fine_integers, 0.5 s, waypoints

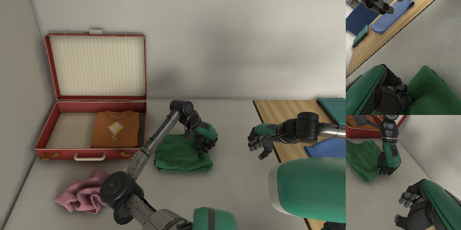R 487 58 137, 1 0 -100, 85 53 1, 24, tips 15 28 124, 21 67 126, 4 66 125, -13 67 122, -27 69 110. L 565 222 19, 0 5 -100, -20 98 5, 1, tips 15 -33 124, 21 -49 125, 4 -49 126, -13 -48 121, -28 -49 109. Base. Camera -128 254 769, 76 10 -65, 16 -99 4
48674,5763,13653,15248,27405,121,2360,1491,2763,12417,2097,6651,12558,408,6595,12505,-1255,6667,12154,-2711,6851,10957,56475,22250,1937,-3209,31214,738,64,1528,-3336,12391,2140,-4911,12529,427,-4890,12609,-1265,-4752,12145,-2759,-4855,10897,0,0,0

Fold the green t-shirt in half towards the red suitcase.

48720,5785,13626,15249,27409,114,2404,1467,2708,12464,2094,6656,12556,410,6600,12502,-1251,6646,12151,-2709,6806,10958,56266,22828,5264,-3197,31230,-30,0,2021,-7218,10478,1847,-2697,11415,512,-3588,11889,-1251,-4731,12158,-2762,-4855,10900,19,15,-4
